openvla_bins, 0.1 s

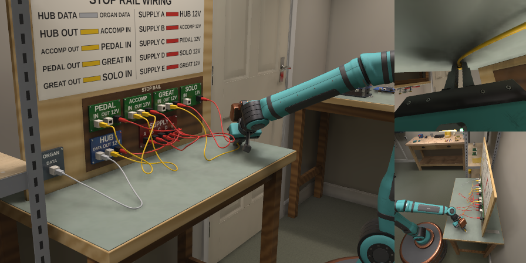R 151 39 1727, -19 42 89, -97 6 -24, 11. Base. Camera 1374, 1 -96 -27

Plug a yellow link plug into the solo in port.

128 125 127 128 128 128 1 128 128 128
